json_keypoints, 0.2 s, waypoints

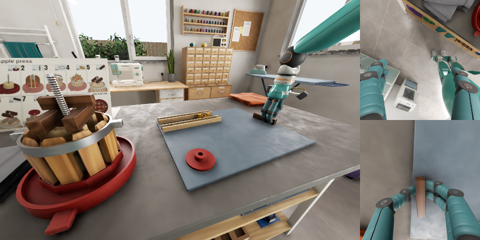R 262 -669 851, 0 0 -100, 23 97 0, 15, tips 0 -15 145, 12 17 147, -12 16 147. L 275 391 1181, 0 0 -100, 0 -100 0, 126, tips 0 75 145, 12 -74 147, -12 -74 147. Base. Head -42 26. Camera 176 -62 1071, 67 -61 -44, -67 -74 0
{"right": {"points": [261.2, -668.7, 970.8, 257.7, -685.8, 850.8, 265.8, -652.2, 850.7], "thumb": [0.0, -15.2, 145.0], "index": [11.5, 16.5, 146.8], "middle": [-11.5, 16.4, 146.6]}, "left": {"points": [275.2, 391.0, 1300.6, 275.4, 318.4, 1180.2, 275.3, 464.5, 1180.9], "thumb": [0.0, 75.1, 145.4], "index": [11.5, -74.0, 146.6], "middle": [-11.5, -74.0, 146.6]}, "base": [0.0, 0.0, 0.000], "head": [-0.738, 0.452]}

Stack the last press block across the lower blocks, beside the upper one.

{"right": {"points": [261.3, -668.7, 971.1, 259.5, -678.7, 851.1, 264.2, -659.3, 851.1], "thumb": [0.0, 0.1, 137.9], "index": [11.5, 3.4, 141.9], "middle": [-11.5, 3.9, 141.8]}, "left": {"points": [275.2, 391.1, 1300.8, 275.4, 318.6, 1180.5, 275.3, 464.7, 1181.1]}, "base": [0.0, 0.1, 0.000], "head": [-0.737, 0.452]}
